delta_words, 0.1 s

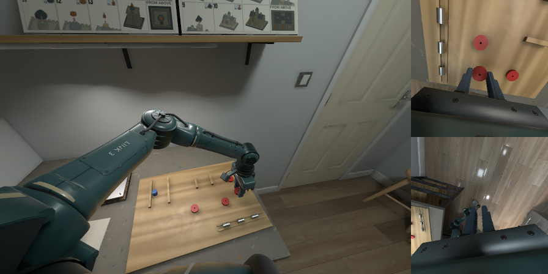R 526 308 0, 1 100 0, 65 -1 -76, 12. L 142 526 348, -1 100 0, -23 0 97, 32. Base. Camera 589, 0 58 82, 100 0 0

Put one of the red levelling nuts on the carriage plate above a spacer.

R left 1 L left 49 up 9 away 12 ccw 8 close 10 B500500500
